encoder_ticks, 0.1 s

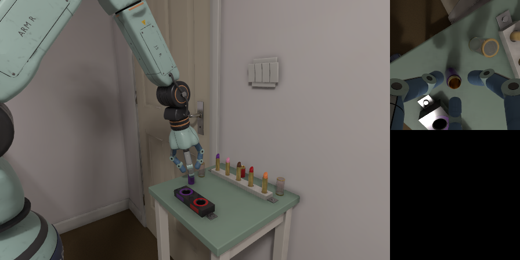R joints -9 20 121 -6 18 67, 438 73 52, 22 3 -98, 59 -80 11, 36, tips 0 -25 147, 23 14 146, -23 13 146. Torso joints 263. Camera 121 -504 344, 49 84 -24, 86 -51 -1
1943,2277,3430,1982,2248,2814,36,0,-25,147,23,14,146,-23,13,146,263

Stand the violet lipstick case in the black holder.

1943,2301,3433,1972,2221,2824,27,0,-19,147,19,11,146,-19,11,146,263
